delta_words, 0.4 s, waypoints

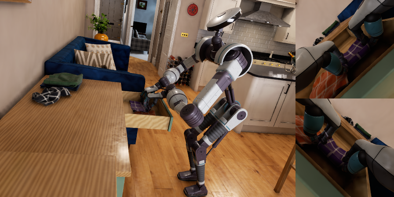R 81 713 1814, -28 96 -6, -87 -28 -41, 0, tips 20 44 153, 31 61 155, 5 62 153. L 110 710 1678, -26 96 -4, 96 26 -10, 0, tips 21 -44 154, 31 -63 155, 3 -61 154. Base. Camera 1436, 5 35 93, 99 -15 0

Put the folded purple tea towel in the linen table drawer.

R right 4 tipright 2 open 36t502484500i499527500m501523500 L right 4 tipright 2 open 35t500517499i499475499m503479499 B500500500
